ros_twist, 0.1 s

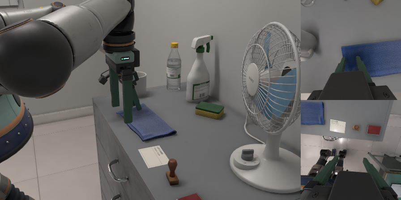R 365 -250 224, -1 0 -100, 1 -100 0, 80. L 542 145 35, 31 2 -95, 5 -100 -1, 33. Camera 193 -833 513, 35 84 -40, 92 -39 -1

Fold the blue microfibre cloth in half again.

right_twist: {linear: {x: 0.000, y: 0.000, z: 0.000}, angular: {x: 0.00, y: 0.00, z: 0.00}}
right_gripper: {position: 0.080}
left_twist: {linear: {x: 0.001, y: -0.013, z: -0.018}, angular: {x: 0.00, y: 0.00, z: 0.00}}
left_gripper: {position: 0.033}
